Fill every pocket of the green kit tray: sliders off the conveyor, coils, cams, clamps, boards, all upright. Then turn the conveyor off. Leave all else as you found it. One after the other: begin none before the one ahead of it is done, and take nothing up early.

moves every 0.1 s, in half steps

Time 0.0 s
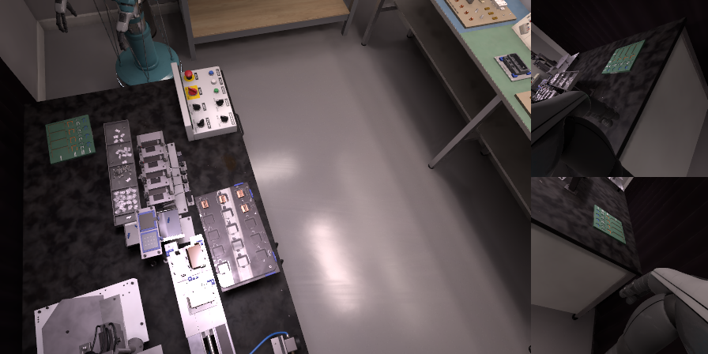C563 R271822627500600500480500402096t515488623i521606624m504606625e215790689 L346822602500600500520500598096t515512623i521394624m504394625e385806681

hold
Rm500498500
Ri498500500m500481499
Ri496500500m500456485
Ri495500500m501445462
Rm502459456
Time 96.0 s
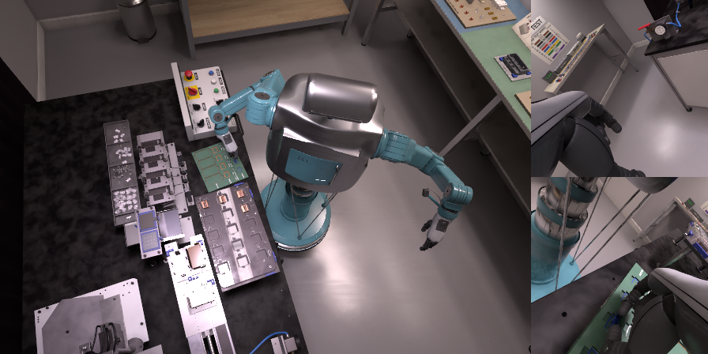C563 R480859465497600505550505413008t518530607i518562608m507545563e525786511 L663802348500600500529500596039t515490624i515416625m506456574e681796427

R500506500
hold
hold
Rt499504498i501495498
Rt500502499i501498499
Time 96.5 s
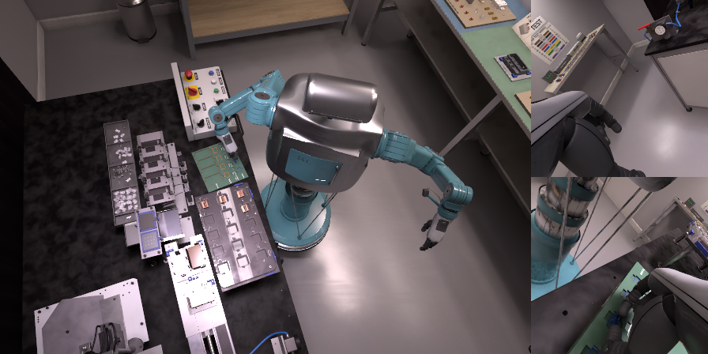C563 R480860465497600505550505413008t518530607i518562608m507545563e525787511 L663802348500600500529500596039t515490624i515416625m506456574e681796427

R500496500t500499500i500501500
R500492500t500498500
R500482500t500497501i499502500
R499474499t500498500i499503500m500499504
R493462493501496501500t499493500i499508499m500499507
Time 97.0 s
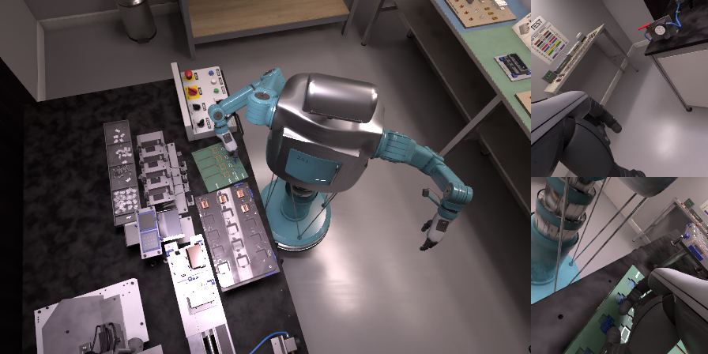C563 R479856465497600505550506414012t518528607i517565608m507544565e525785511 L663803348500600500529500596039t515490624i515416625m506456574e681796427

R484452483501490501500t499489501i499512499m500499507
R469446464501486501500t497486505i498516505m500500506
R454446445503482503500t497486510i498515511m500500504
R446450430504482502500t498491508i499509509m500500503e397524493
R443454425504484502500e398546470
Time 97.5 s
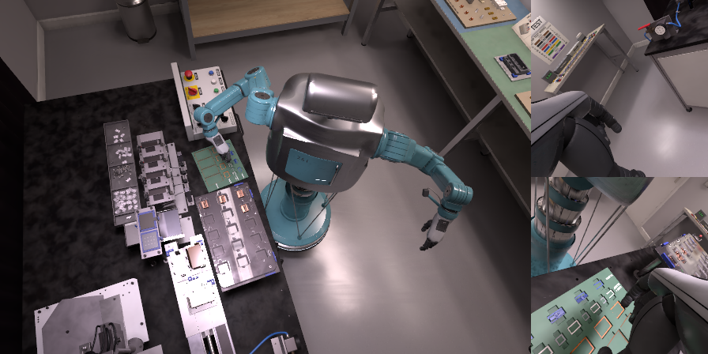C563 R470843454494600507560509421040t514510616i515585617m507543573e508786513 L663802348500600500529500596039t515490624i515416625m506456574e681796427

R446456419503488503500t499499501e398546459
R449458416503494503500t500499500e395532456
R455460411t501500500e390510458
R460462408503504503500e391498454
R469462406503510503500
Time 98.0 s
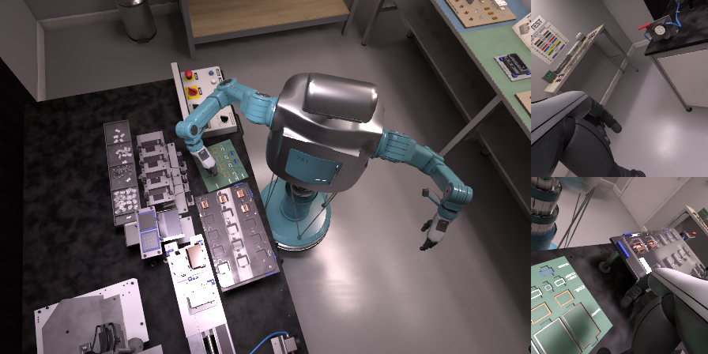C563 R457831428491599510563513424041t515509617i515585618m507543574e479792501 L663803348500600500529500596039t515490624i515416625m506456574e681796427

R478464403503516503500
R486466401503522503500
R492468398503528503500
R502470400501532501500
R509472404501536501500
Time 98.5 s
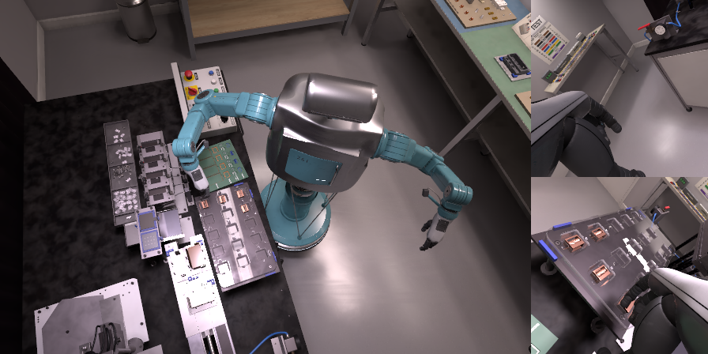C563 R455822402493598516543517411041t515509617i515585618m507543574e458791483 L663802347500600500529500596039t515490624i515416625m506456574e681796427

R513476411501536501500
R515480417501536501500e457488431
R519484421501538501500
R522488427500538500500
R522492433500534500500
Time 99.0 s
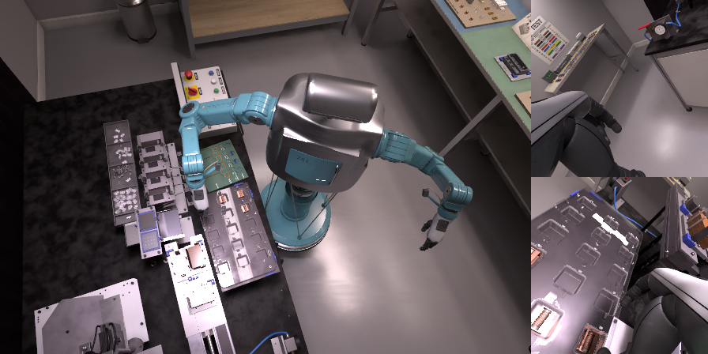C563 R459818383497598520514521403041t515509617i515585618m507543574e446786464 L663802347500600500529500596039t515490624i515416625m506456574e681796427

R522496441500530500500
R515506458500522500500
R509514475499514499500
R506512489
hold
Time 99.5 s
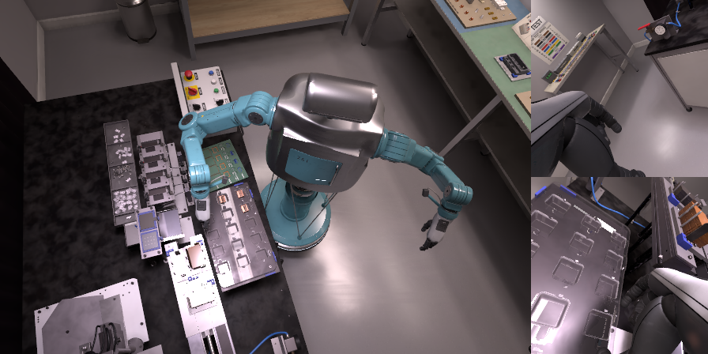C563 R462819373501598521496521402041t515509617i515585618m507543574e446790453 L663802348500600500529500596039t515490624i515416625m506456574e681796427

hold
hold
hold
B500500496
B500500489
B500500481
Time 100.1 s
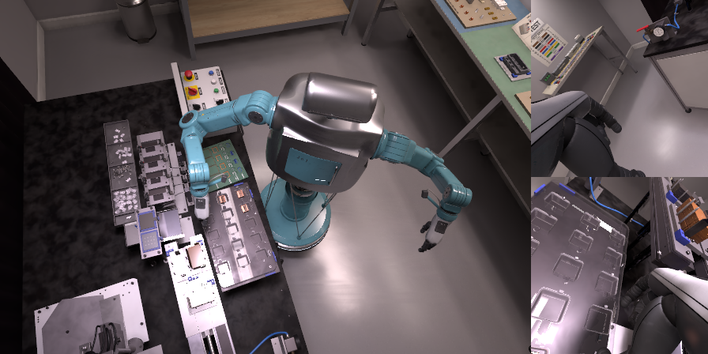C563 R461819375501598521494521402041t515509617i515585618m507543574e446790455 L661803345500600500531500595039t515490624i515416625m506456574e681796425

B500501474
B499501466
B499501459
B499501453
B500501447
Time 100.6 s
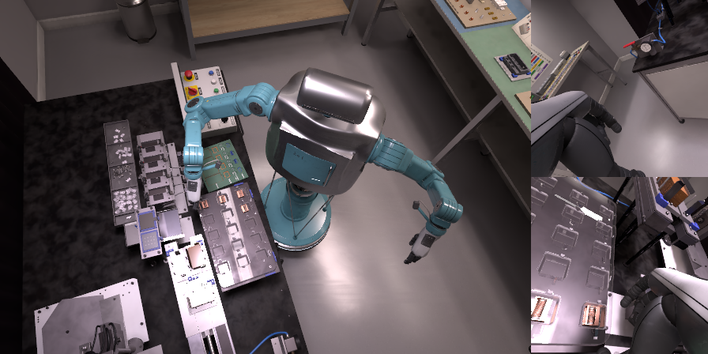C563 R452819393504598520479521404041t515509617i515585618m507543574e450790473 L645802333500600500545500589039t515490624i515416625m506456574e677796410

B500502441
B499502436
B499502432
B499501428
B499501425
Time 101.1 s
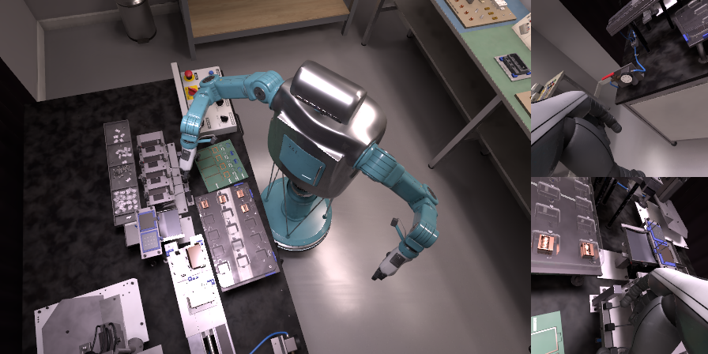C563 R444819426509598518455520413041t515509617i515585618m507543574e461790503 L615803318500600500567500574039t515490624i515416625m506456574e666796385

B500502422
B500502420
B499502419
B499502419
B499502420
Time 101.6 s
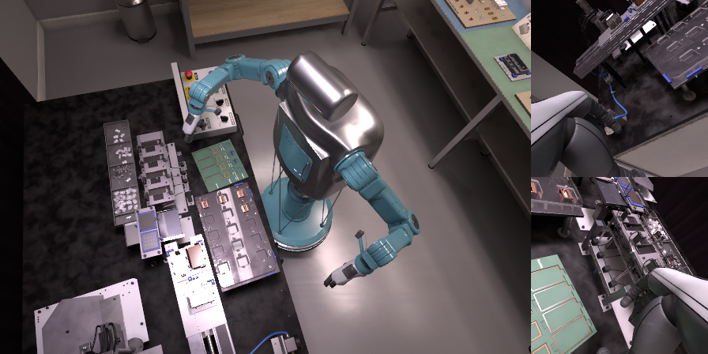C563 R445819463514598515433520429041t515509617i515585618m507543574e486790534 L578802311500600500585500553039t515490624i515416625m506456574e644796358

B499502421
B499502423
B499502426
B499502429
B500502433
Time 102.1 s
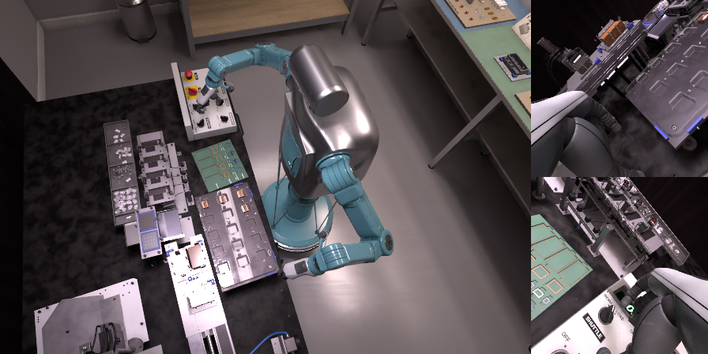C563 R458819502518598509414520454041t515509617i515585618m507543574e517790555 L537802315500600500597500523039t515490624i515416625m506456574e617796341

B500501437
B499501442
B499501448
B500501455
B500501462
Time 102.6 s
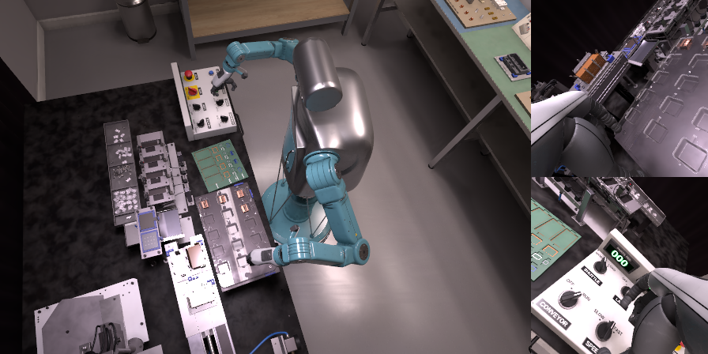C563 R473819524520598506406520472041t515509617i515585618m507543574e542790564 L512802325500600500600500503039t515490624i515416625m506456574e594796334

B500501469
B499501476
B499500483
B500500491
hold
